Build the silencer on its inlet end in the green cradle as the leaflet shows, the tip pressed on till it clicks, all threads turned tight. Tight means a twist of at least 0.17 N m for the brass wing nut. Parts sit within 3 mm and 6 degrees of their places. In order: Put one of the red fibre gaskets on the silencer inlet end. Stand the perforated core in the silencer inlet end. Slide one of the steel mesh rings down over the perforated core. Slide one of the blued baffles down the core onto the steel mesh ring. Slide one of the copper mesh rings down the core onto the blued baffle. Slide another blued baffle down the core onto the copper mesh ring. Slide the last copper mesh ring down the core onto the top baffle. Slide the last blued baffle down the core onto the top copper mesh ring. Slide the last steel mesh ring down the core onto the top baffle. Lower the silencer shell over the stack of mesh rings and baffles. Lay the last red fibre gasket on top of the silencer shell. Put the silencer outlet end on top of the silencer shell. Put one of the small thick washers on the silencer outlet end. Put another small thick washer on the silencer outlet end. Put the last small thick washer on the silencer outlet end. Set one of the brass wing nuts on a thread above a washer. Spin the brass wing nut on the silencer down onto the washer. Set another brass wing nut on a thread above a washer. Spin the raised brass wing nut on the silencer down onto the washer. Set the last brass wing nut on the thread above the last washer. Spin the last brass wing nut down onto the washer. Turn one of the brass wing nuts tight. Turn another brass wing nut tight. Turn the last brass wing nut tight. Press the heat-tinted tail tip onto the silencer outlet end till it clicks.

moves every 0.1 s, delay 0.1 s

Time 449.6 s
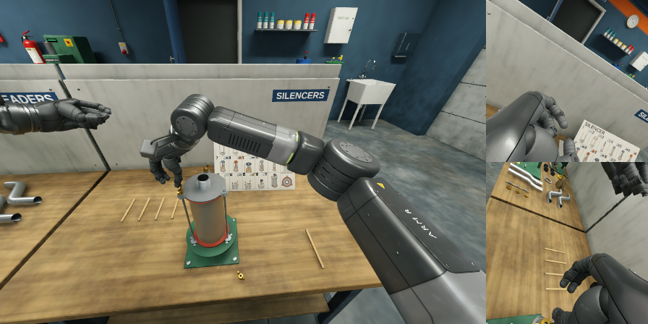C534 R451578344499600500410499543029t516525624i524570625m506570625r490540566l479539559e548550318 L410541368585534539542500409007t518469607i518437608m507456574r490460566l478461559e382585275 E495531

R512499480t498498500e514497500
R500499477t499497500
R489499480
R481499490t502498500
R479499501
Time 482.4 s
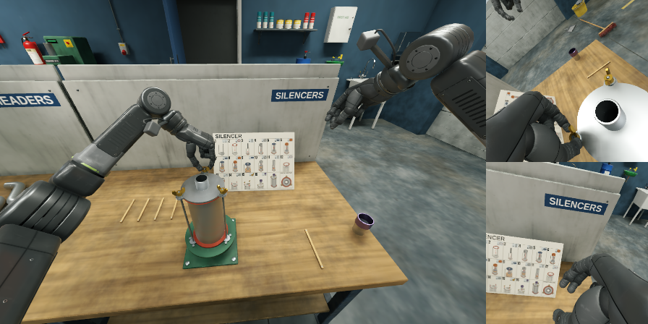C534 R565546371459591511527500596031t514524624i524570626m506570625r490541565l479539560e617546288 L469580364500600500402500482005t520466623i515436626m507455567r490459560l479460555e408564302 E495531

L498495497500483500500t494506501m500500504l501502503
L499491498500486500500t495505501m499499503r500499503l500501502
L499488499500490500500m499500502r500500502
L499485499500494500500t501500500m500500502l500500501
L499486499m500500502r500500501l500499501
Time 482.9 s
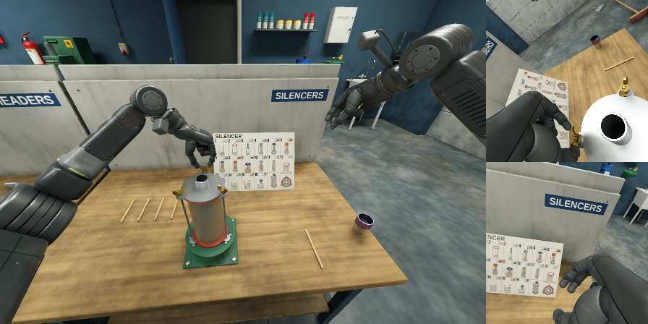C534 R565546371459591511527500596031t514524624i524570626m506570625r490541565l479539560e617546288 L469576363500600500408500461014t513474625i515434625m506456572r490460565l478462558e405563301 E495531

L499491499m500500502
Lt500499500
Lm500501501
hold
Lt500498500i500502500
L498496496501498500500t500497499
L497492492501494500500t501492498i501508498m500500499r500500499l501500499
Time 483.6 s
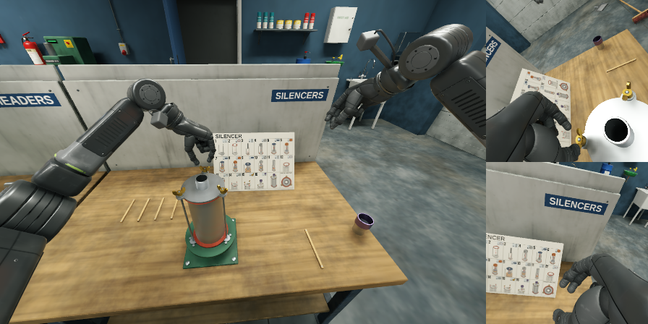C534 R565546371459591511527500596031t514524624i524570626m506570625r490541565l479539560e617546288 L468574363500600500408499460010t515471625i515435626m506457574r490460566l478461559e405561301 E495531

L494487488500490500500t500499500i500501500m500500501r500501500l501500501
L492484485500487500500t500495499i500506499m500500499r500500499l501500500
L491486482500484499500t500490497i501510497m500500497r500500497l500500498
L490491480500482499500t500502501i500499501m500500501r500500501l500500501e478495486
L490498479500481500500m500500502l500500501e478497485
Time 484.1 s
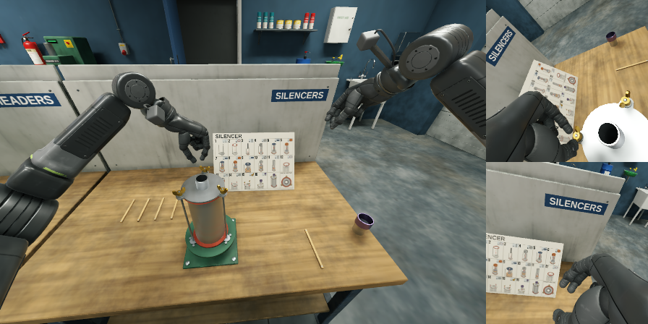C534 R565546371459591511527500596031t514524624i524570626m506570625r490541565l479539560e617546288 L466568358500600500417500444000t515463623i516443624m506457573r490460565l479461558e399560298 E495531

L490503480500481500500i499493502r500500502
L490507480500481500500
L490508479500481500500
L490507479500481500500
L490507480500482500500
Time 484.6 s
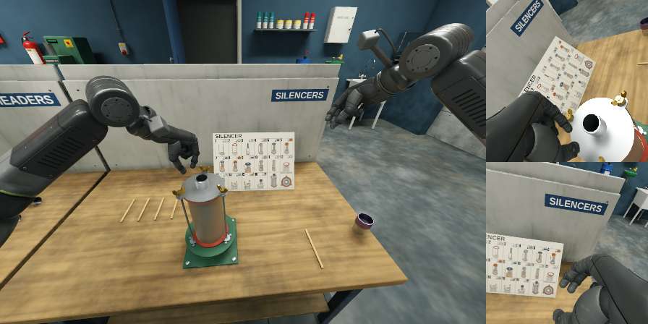C534 R565546371459591511527500596031t514524624i524570626m506570625r490541565l479539560e617546288 L461570346500600501444501417006t515469625i516438626m506457575r490460566l479461559e387560289 E495531

L491507481500483500500
L492506483500484500500
L493504487499488500500
L495503490499492500500
L497501494500495500500
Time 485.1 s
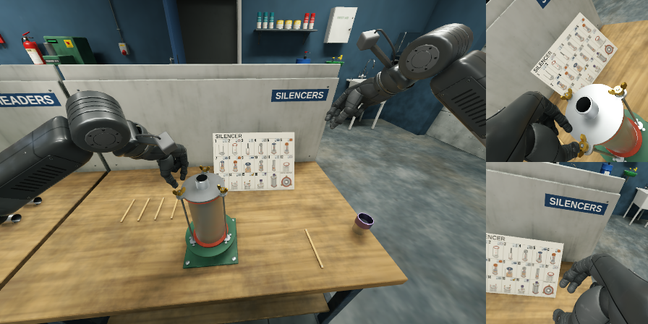C534 R565546371459591511527500596031t514524624i524570626m506570625r490541565l479539560e617546288 L457574339500600501467501406006t515469625i516438626m506457575r490460566l479461559e384560286 E495531

hold
hold
L500505499499499500500
L501511498
L501514498499499500500
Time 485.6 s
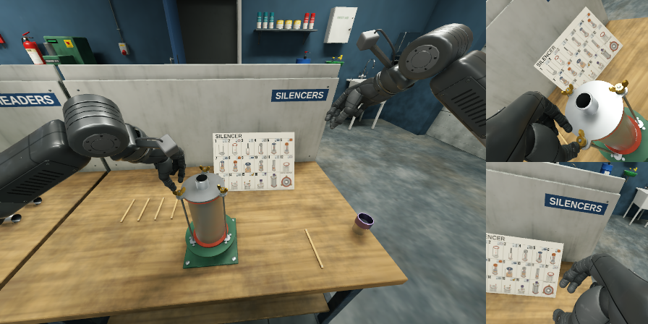C534 R565546371459591511527500596031t514524624i524570626m506570625r490541565l479539560e617546288 L456576338500600500472500404006t515469625i516438626m506457575r490460566l479461559e383561285 E495531

L500512499500502500500
L499507499500514500500
L499502499500526500500
L499499499500533499500
L499499499500534499500
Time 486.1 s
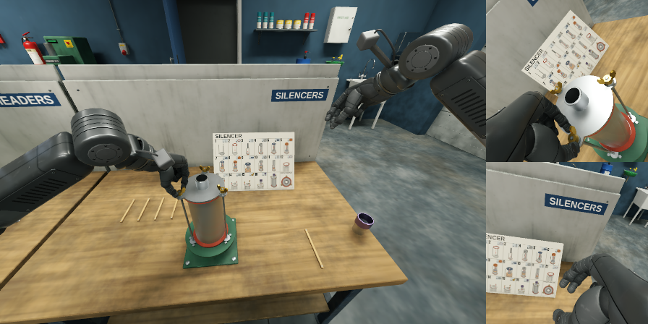C534 R565546371459591511527500596031t514524624i524570626m506570625r490541565l479539560e617546288 L456580338500600499450499413007t516469625i515438626m506457575r490460566l479461559e381565282 E495531

L499499499500534499500
L499499499500535500500t498499499
L500499499501535500500t497499499e506502506
L500499499501535500500
L499499499500534500500t496499499i500502499
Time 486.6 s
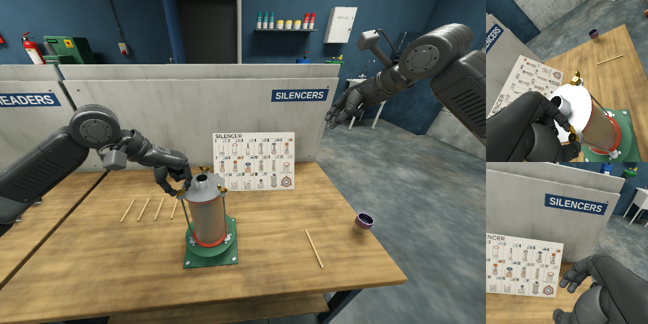C534 R565546371459591511527500596031t514524624i524570626m506570625r490541565l479539560e617546288 L456580338500600500409500458008t517469624i515437626m506457575r490460566l479461559e383567284 E495531

L499499499500534500500
L499499499500533500500t494499500
L500499499500529500500t496499500
L500499499500527500500t498493498i502509497m500500498r500500498l500500499
L499499499500525500500t499486495i503516495m500500497r500500497l500500497
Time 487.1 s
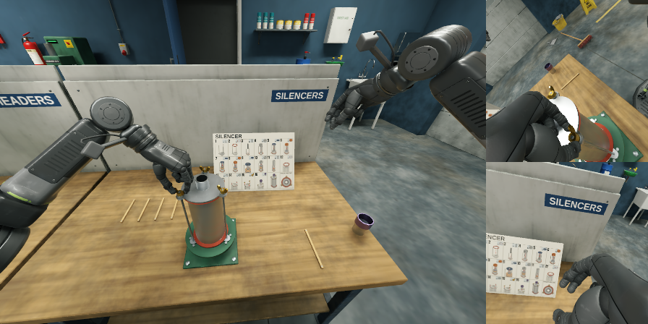C534 R565546371459591511527500596031t514524624i524570626m506570625r490541565l479539560e617546288 L456580338500600499401500514007t518469624i515436625m506457575r490460566l479461559e392568292 E495531

L499498499500522500500t499485495i503517495m500500497r500500497
L499498498500518500500t498484495i503518494m500500497r500500497l501500497e509490508
L499498498500511500500m500500497r500500497
Lt495492497i502512496m500500497r500500497l501499498
Lt495498499i501506498m500500497r500500497l500500498
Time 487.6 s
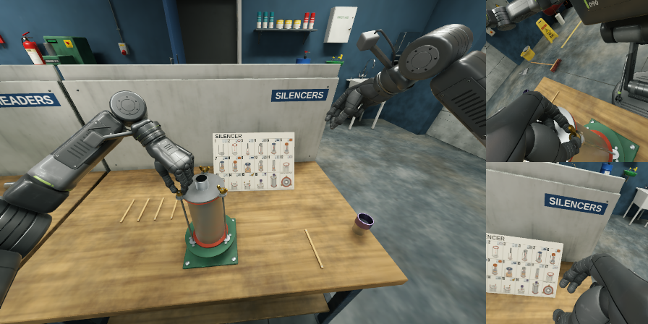C534 R565546371459591511527500596031t514524624i524570626m506570625r490541565l479539560e617546288 L456580337500600499410500543002t521464623i515439625m507456570r491460561l479461555e396565295 E495531

Lm500500497r500499498l500499498
Lm500500497
L498499498500496500500i501507498m500500499
L498499498501488500500t494501500i500503499m500500502r500500502l500500502
L498498498501483500500t495505501i500498500m500500505r499499505l500501503
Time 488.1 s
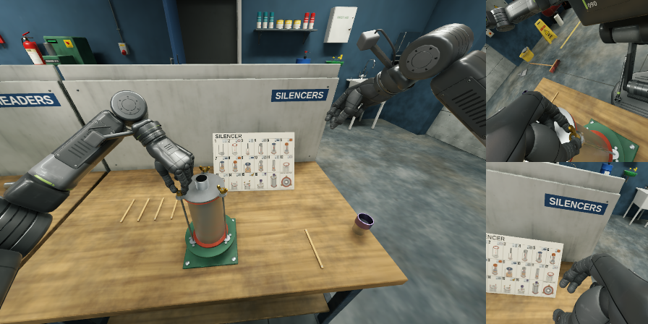C534 R565546371459591511527500596031t514524624i524570626m506570625r490541565l479539560e616546288 L456580337500600499408500539003t520466623i515438625m507456566r491459559l479459553e394566294 E495531

L498497498500482500500t495506501i500497500r499500506
L498495498500483500500t496506501i500497500
L499491499501486500500m499500502r500500502l500500502
L499487499501491500500t500501500m499500502r500500501
L500484499500496500500m500500502l500500502
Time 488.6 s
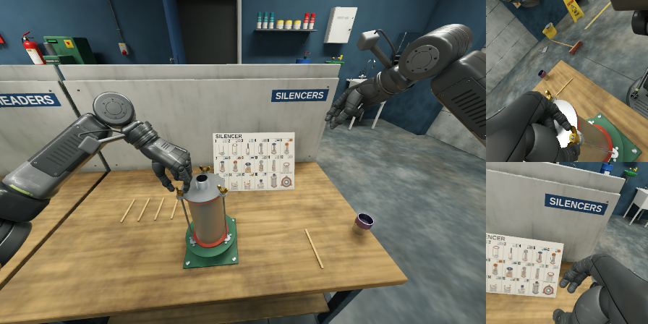C534 R565546371459591511527500596031t514524624i524570626m506570625r490541565l479539560e617546288 L456578337500600500401500513012t515472624i515434625m507456571r490459565l479460557e390566291 E495531

L500486499m500500502
Li500501500m500500502l500500501
hold
Ll501500501
hold
hold
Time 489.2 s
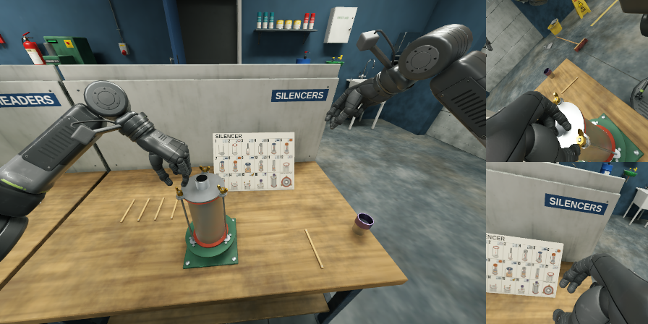C534 R565546371459591511527500596031t514524624i524570626m506570625r490541565l479539560e617546288 L456574337500600500400500510011t515472624i515435625m506456574r490459566l479460559e391563292 E495531

hold
Rt501499500i500502500m500499500
Rt500491502i498511502m499492496
Rt500479501i496523501m499481479
Rt500470499i494529498m500475460
Rt500473497i494524496m501484459
Ri495513497m501496476
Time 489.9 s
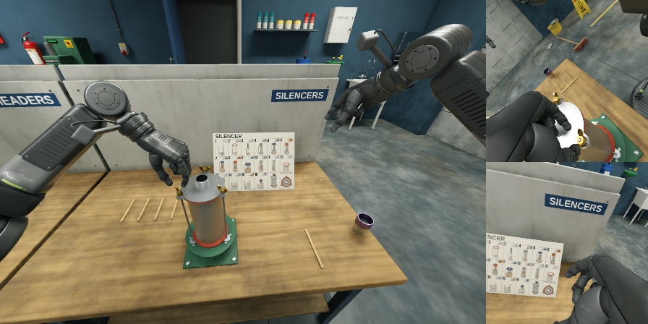C534 R565546371459591511527500596063t515494625i518601625m506544586r490541565l479539560e617546288 L456574337500600500400500510011t515472624i515435625m506456574r490459566l479460559e391563292 E495531

Rm501499491
Rm500500495
hold
R497499497501499500500t500510501i500495501m500500498 L498496499500498499500
R494499494501496500500t500515502i500490502 L496490500500495499500
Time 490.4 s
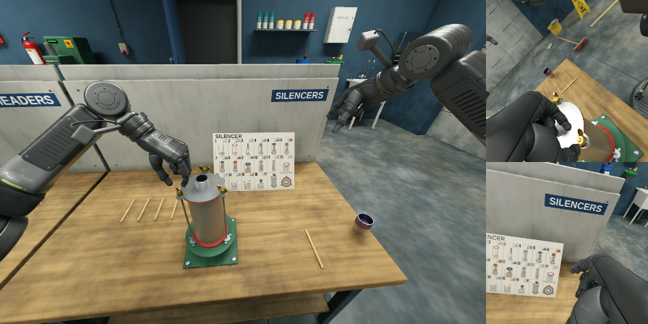C534 R565546371459591512526500596068t515490624i515604624m506544574r490541565l479539560e617546288 L456573337500600500400500509011t515472624i515435625m506456574r490459566l479460559e390563291 E495531

R489499490502491499500t500515501i500487501 L492483502499491498500
R484498486503487498500t500512500i500487500 L489476503498488497500
R480499483503484497500t500511500i500489500 L487471505498485496500
R478499482503482497500t500512500i500488500 L485467505498483496500e493483494
R477498481504481497500t500512500i500487500 L484467506497482496500e492482492
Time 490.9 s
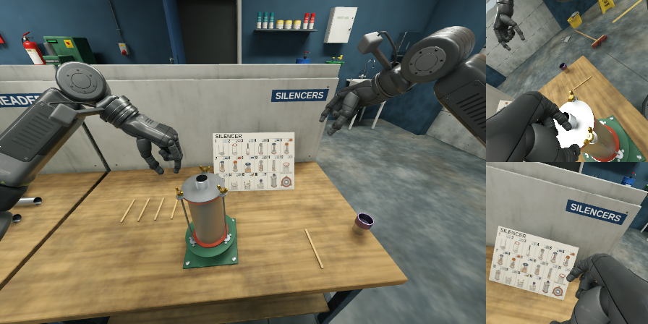C534 R557546364461592506503495600036t515512625i515584625m506543574r490541565l479539560e618548287 L451561340505600497401505486011t515472624i515435625m506456574r490459566l479460559e388558289 E495531

R477498480504481497500t500510500i500488500 L484469505497482496500e493484493
R478499480503481497500t500509500i500488500 L485474505498482496500
R477499481503481497500t500509500i500488500 L485477506498482496500
R476499481504480497500t501510500i500494500 L484481506498481496500
R476499480504480498500t500504500i500495500 L484486506497481496500
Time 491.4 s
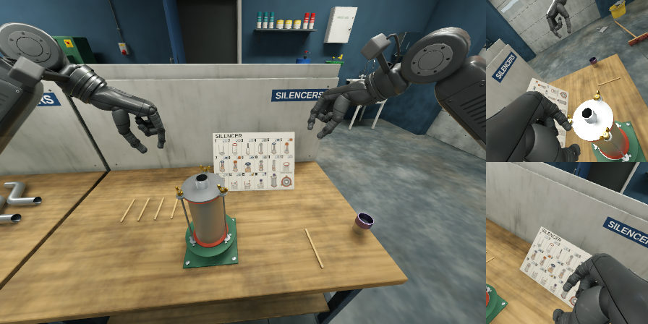C534 R546545355465594500472489595014t515526625i515566626m506543574r490541565l479539560e617548288 L444549343513599496410510458011t515472624i515435625m506456574r490459566l479460559e385552286 E495531

R477498480503481498500t500502500i500499500 L484491505497482497500
R477499480503481497500t500504499i500493499m500500499l500500499e495499506 L485495505497482497500
R477499481503481497500t500502500i500498500m500501500l501500500e493496507 L485498505498482496500
R477499480504481497500t501505499i501495499m500500499e493500508 L485499505498481496500
R477498480504481497500t500499500i500502500m500500501e491501510 L485499505498482496500
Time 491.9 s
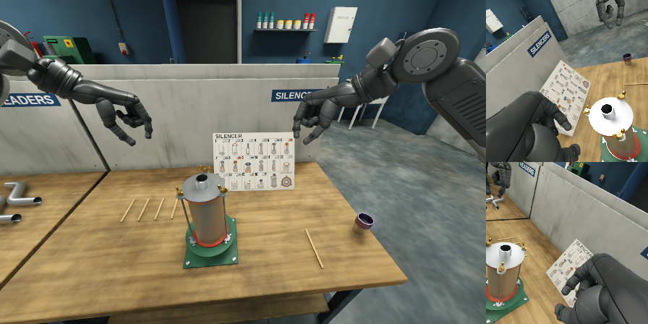C534 R534546346470595494440486579006t515531624i515561625m506544574r490541565l479539559e615549291 L436546347522598496430513430011t515472624i515435625m506456574r490459566l479460559e380551281 E495531

R478499480503481497500t500499500e489499511 L485500505497482496500
R477497481503481497500 L485498505497481496500
R477500480503481497500 L486500505497481497500
R478500480504481497500 L486500505498482497500
R478499480504481498500 L486499505498482496500
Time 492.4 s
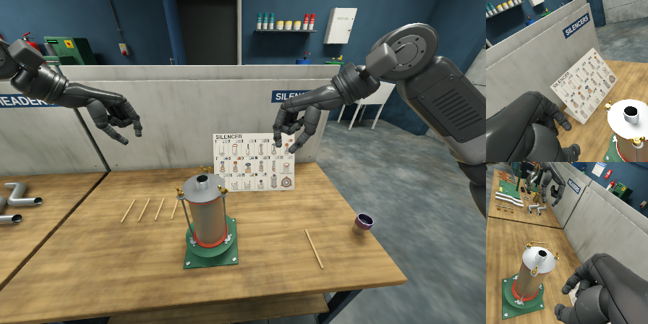C534 R523546336478597492416486553007t515531624i516562625m506544575r490541565l479539560e609549297 L429546350529596499458512410011t515472624i515435625m506456574r490459566l479460559e376552276 E495531

R477499481503481498500 L485499505498482496500
R477501483503481497500 L486499505497482496500
R477504487504481497500 L486499505497482496500
R477508490504481497500 L486499504497481497500
R477512495503481497500 L486499504498481497500
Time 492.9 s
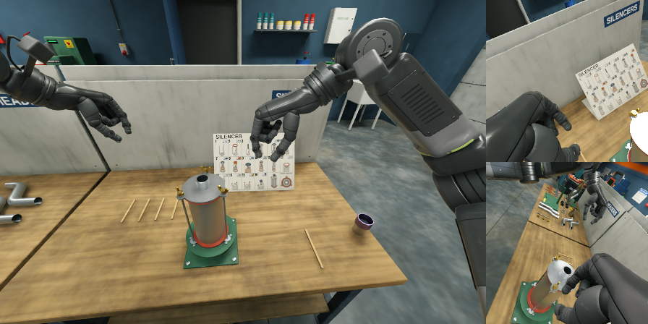C534 R511547328486599492403488520007t515531624i516562625m506544575r490541565l479539560e600548305 L422546354535593505491509401011t515472624i515435625m506456574r490459566l479460559e374552272 E495531

R477516500503481497500 L487499505498482496500
R476521505504481497500 L486499505497482496500
R475525509504481497500 L486499505497482496500
R475528513504481497500e469509513 L487498505498482497500e499494498
R475530516504481498500e468509512 L489499504498484497500
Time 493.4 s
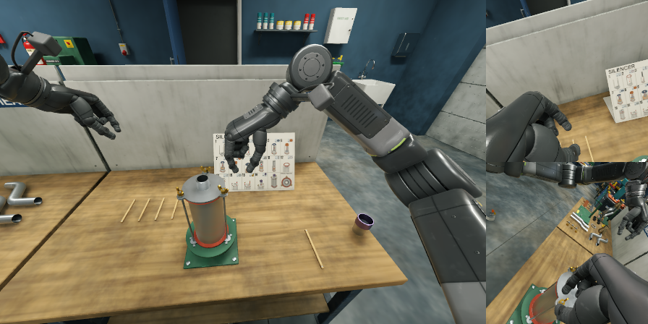C534 R497560331495600495402494481007t515531624i516562625m506544575r490541565l479539560e582553314 L413546357539591514527503404011t515472624i515435625m506456574r490459566l479460559e373550270 E495531

R477529517504482498500 L492498502498487498500
R479528516503483497500 L494499502498490498500
R482522512503486498500 L497498501499494499500
R487517509503490499500
R493509505502494499500
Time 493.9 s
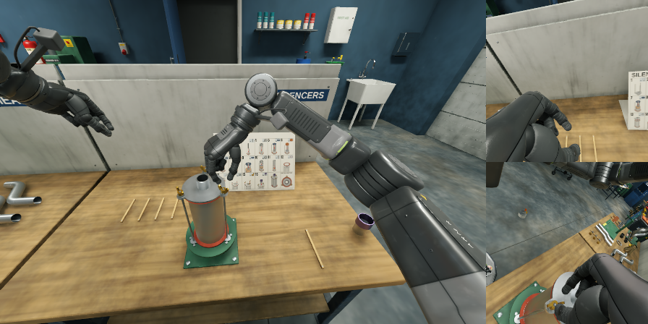C534 R487572339499600499410499456007t515531624i516562625m506544575r490541565l479539560e569556318 L410546359539590518542500409011t515472624i515435625m506456574r490459566l479460559e373549270 E495531

R499503501
R501500499
hold
hold
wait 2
R502499499 L503499499
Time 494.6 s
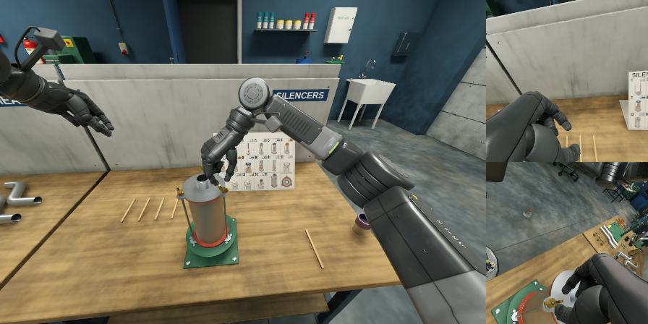C534 R486574340500600500412500453007t515531624i516562625m506544575r490541565l479539560e566557318 L410546359539590518542500409011t515472624i515435625m506456574r490459566l479460559e373549270 E495531

R503499499
L503499498
hold
hold
L501498499
hold
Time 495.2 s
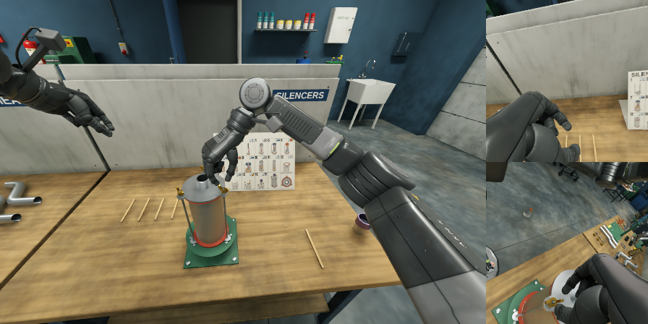C534 R486574340500600500412500453007t515531624i516562625m506544575r490541565l479539560e566557318 L411546358539590518542500409011t515472624i515435625m506456574r490459566l479460559e373549270 E495531

R501500499500502501500
R501501499500505501500
R502501499500506500500
R501501498500506500500
R501502498500507500500
R501502498500507500500
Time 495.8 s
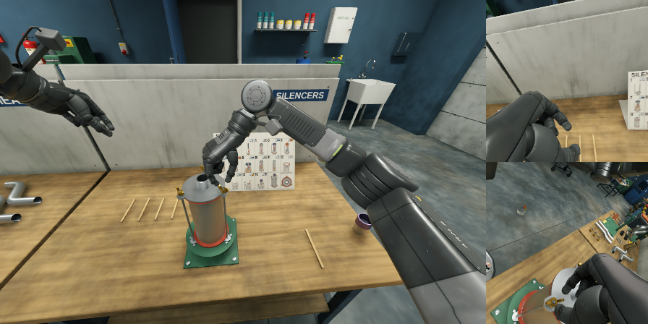C534 R486575340500600500408500461007t515531624i516562625m506544575r490541565l479539560e569558318 L411546359539590518542500409011t515472624i515435625m506456574r490459566l479460559e373549270 E495531

R501501499500506500500
R501501499500506500500
R501503499500506501500
R501505498501505501500
R502508499501503500500
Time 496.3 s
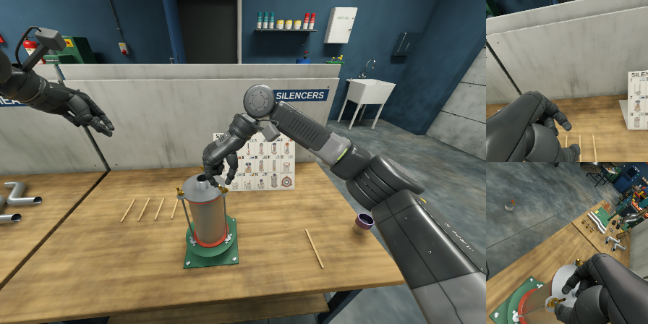C534 R486576340500600500404499471007t515531624i516562625m506544575r490541565l479539560e571559317 L411546359539590518542500409011t515472624i515435625m506456574r490459566l479460559e373549270 E495531

R501509499500504500500
R501507499499517500500e513499497
R501502499500531500500
R502498498500539501500
R501498498500541501500
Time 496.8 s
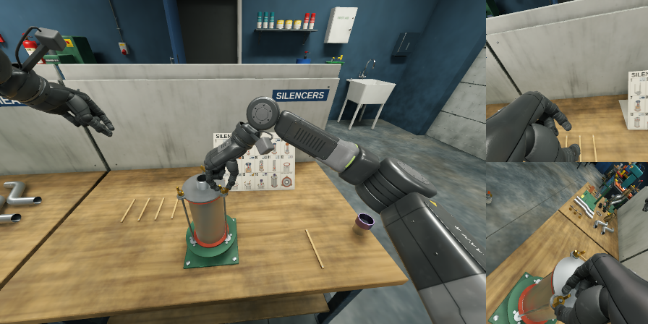C534 R486580340500600500400500503007t514531624i516562625m506544575r490541565l479539560e579558315 L411546358539590518542500409011t515472624i515435625m506456574r490459566l479460559e373549270 E495531

R501498498500541501500t502501500
R501499498500541500500
R501499498500541500500t505502500i499499500
R500499498500540500500i499498500
R500498499500536501500t507502500
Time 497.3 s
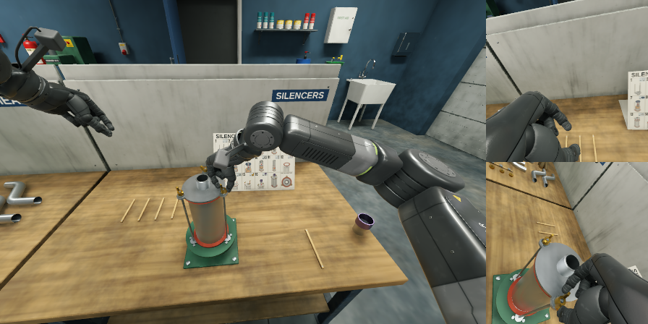C534 R486580340500600500428500569008t510531624i516564626m506544575r490541565l479539560e579551315 L411546359539590518542500409011t515472624i515435625m506456574r490459566l479460559e373549270 E495531

R501498499500531500500t509502500e483485503
R501499498500527500500t510502500
R501499498500525500500t511502500i499498499
R501499498500523499500t512503500i499497499
R500499498500519499500t513503500
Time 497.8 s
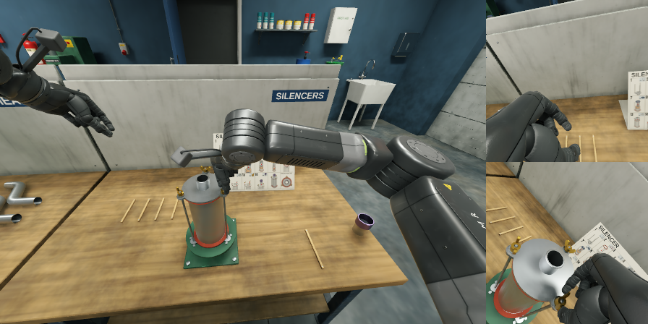C534 R486580340499600500471499596008t510531624i515564626m506544575r490541565l479539560e571546316 L411546359539590518542500409011t515472624i515435625m506456574r490459566l479460559e373549270 E495531

R500498498500512499500t514503500
Rt515503500
Rt516503500i499496499
Rt517504499
Rt517504499
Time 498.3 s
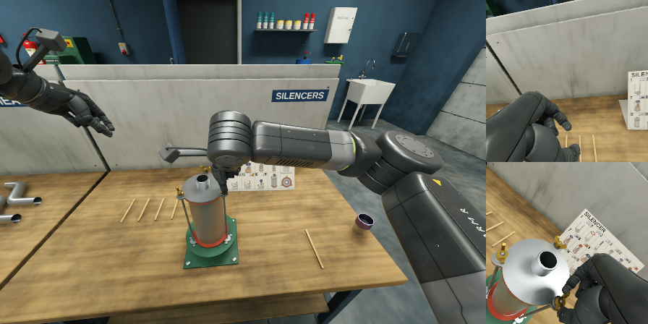C534 R486580340499600501484499599008t511530624i515563626m506544575r490541565l479539560e569545317 L411546359539590518542500409011t515472624i515435625m506456574r490459566l479460559e373549270 E495531

R501499499500500500500t518504499
Rt518505499
Rt518505499
Ri500496499
R500499498500500500500t518504498i499498499
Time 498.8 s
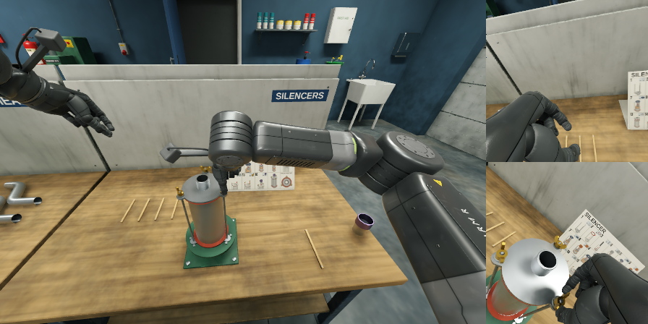C534 R486580340499600501483499599008t513530625i515563626m506544575r490541565l479539560e569545317 L410546359539590518542500409011t515472624i515435625m506456574r490459566l479460559e373549270 E495531

R499499497499495500500t518503498i499499499
R499499496499488499500t519502498i499500499
R499497496500483499500i499500499
R498496496500482500500i499501499
R498492497500484500500i499501500
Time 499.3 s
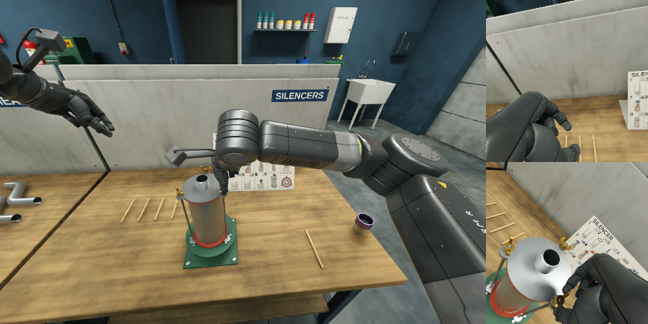C534 R486580340500600500465500594009t519529624i515564625m506544575r490541565l479539560e573547316 L410546359539590518542500409011t515472624i515435625m506456574r490459566l479460559e373549270 E495531

R497487497500487500500t512502499
R497483498t503503499i499501500
R499484499499498500500t490506499i501496499m500500498l500500499
R501489499t488498501i500501500m500500499l499500500
Rt490497501
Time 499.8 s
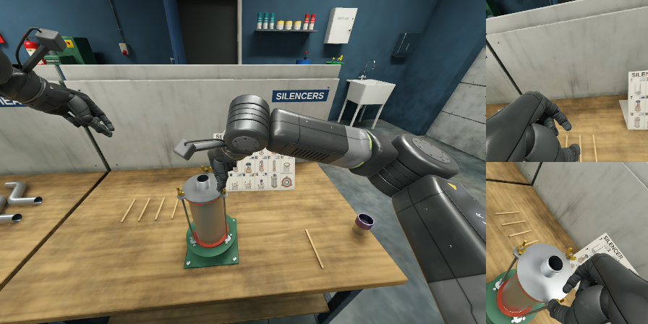C534 R485574339500600500452500588006t522532623i516563624m506544574r490541565l479539559e575546316 L411546359539590518542500409011t515472624i515435625m506456574r490459566l479460559e373549270 E495531

Ri499503501m500500501
R502499499l501500500
hold
R501497499
R501493499
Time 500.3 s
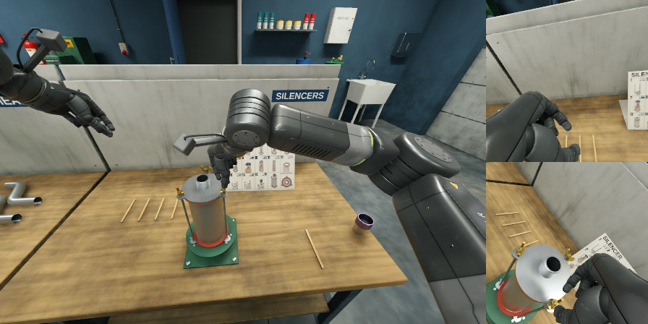C534 R486574339500600499452501588011t515529624i515566625m507544574r490541565l479539560e575546316 L411546359539590518542500409011t515472624i515435625m506456574r490459566l479460559e373549270 E495531

R501491499
R501490499
R501492499
R501495499
hold
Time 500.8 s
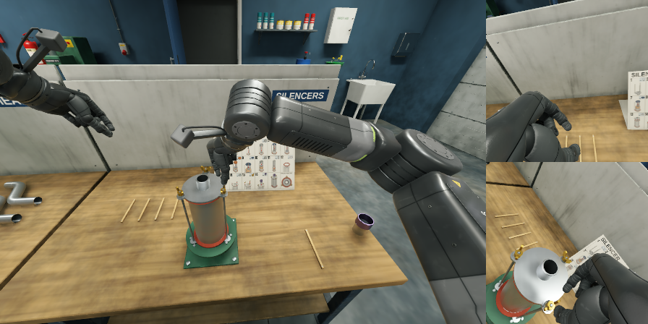C534 R486570339500600499452501588011t515528624i515566625m507544574r490541565l479539559e574544316 L411546359539590518542500409011t515472624i515435625m506456574r490459566l479460559e373549270 E495531

hold
Rt500499500i500501500
Rt499491502i500508502m499499509
Rt500481502i503524502m498512532
Rt500469500i506528501m497540546
Rt501469497i507527497m499553538
